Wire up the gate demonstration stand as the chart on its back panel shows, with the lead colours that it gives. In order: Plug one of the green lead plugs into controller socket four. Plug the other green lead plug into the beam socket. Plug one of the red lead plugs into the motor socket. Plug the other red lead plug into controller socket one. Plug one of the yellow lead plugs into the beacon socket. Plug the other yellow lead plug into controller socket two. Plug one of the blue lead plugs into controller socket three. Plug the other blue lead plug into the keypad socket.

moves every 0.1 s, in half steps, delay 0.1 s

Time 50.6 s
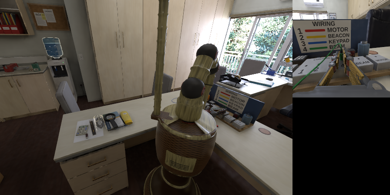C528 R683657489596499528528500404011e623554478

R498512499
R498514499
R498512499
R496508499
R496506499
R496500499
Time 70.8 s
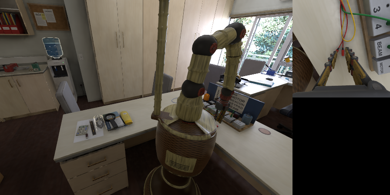C528 R656665461500600500599500514030e622499443

R476510476500552500500
R476510476500550500500
R478510476500542500500
R480514479500530500500
R487520489498516499500
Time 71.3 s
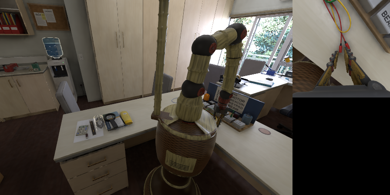C528 R651668455500600501596500472021e622499440

R496522501
R503516516
R507504525
R508498528
R508496526
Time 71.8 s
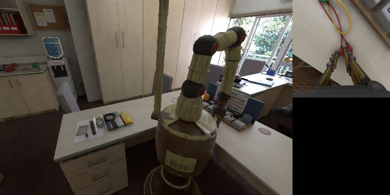C528 R651672458500600499595500468021e625503443

R505496516
hold
hold
hold
hold
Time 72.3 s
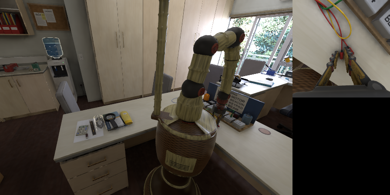C528 R653672461500600500595500468021e625504445

hold
R497498501502504501500
R501500503502510501500
R503502503500512500500
R503502503500508500500
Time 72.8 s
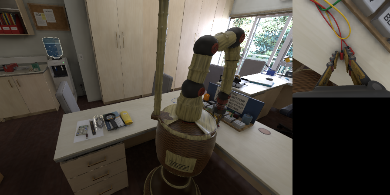C528 R653673462500600500593501464021e625504445

R500504500
R499504497
R497504497
R496496499
hold
